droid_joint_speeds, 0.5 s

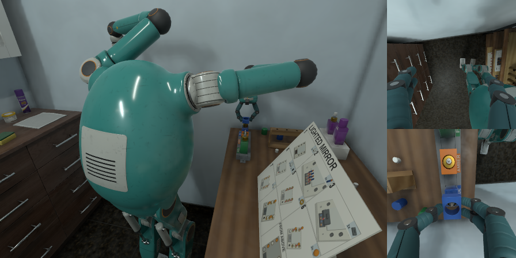R joints 84 80 -75 111 92 -78 -50, 447 -298 121, 3 1 -100, -17 99 0, 29, tips 0 -22 145, 12 24 146, -12 24 146. L joints 154 -9 114 132 -127 -82 7, 283 330 319, 0 0 -100, 0 -100 0, 126, tips 0 75 145, 12 -74 147, -12 -74 147. Torso joints 466. Base. Camera -564 -470 559, 81 38 -45, 42 -91 -3

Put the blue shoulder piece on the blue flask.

[-0.04, -0.02, -0.02, 0.00, -0.04, 0.04, 0.01, 0.89, 0.000, 0.000, 0.000, 0.000, 0.000, 0.000, 0.000, 0.000, 0.000, 0.00, 0.00, 0.00, 0.00, 0.00, 0.00, 0.00, 0.00, 0.000, 0.000, 0.000, 0.000, 0.000, 0.000, 0.000, 0.000, 0.000, 0.000, 0.000, 0.000, 0.000]
